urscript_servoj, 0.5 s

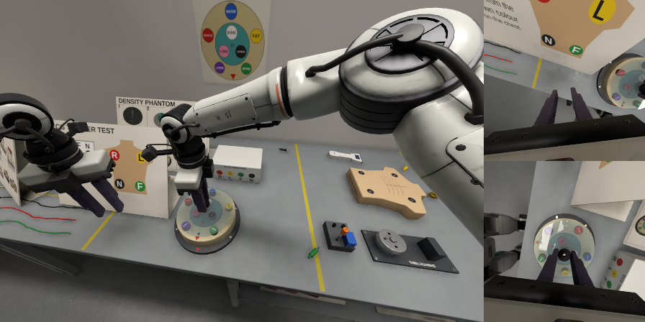R joints 113 -15 -121 70 -53 67 161, 434 114 103, 0 0 -100, 100 -2 0, 31. L joints 120 72 -118 115 -81 87 -120, 390 348 138, 0 0 -100, 32 -95 0, 33. Torso joints 394. Base. Head 0 41. Camera 154 0 511, 75 0 -66, 0 -100 0
servoj([1.9783, -0.2590, -2.1066, 1.2157, -0.9252, 1.1737, 2.8142]) # right
rq_move(193) # right
servoj([2.0977, 1.2544, -2.0533, 2.0152, -1.4173, 1.5270, -2.0941]) # left
rq_move(189) # left
set_torso([0.394])
set_base([0.000, 0.000, 0.0000])
set_head([0.0001, 0.7196])

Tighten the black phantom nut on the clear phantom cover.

servoj([1.9783, -0.2553, -2.1047, 1.2155, -0.9249, 1.1727, 2.8152]) # right
rq_move(163) # right
set_base([0.000, 0.000, 0.0002])
set_head([-0.0021, 0.7214])
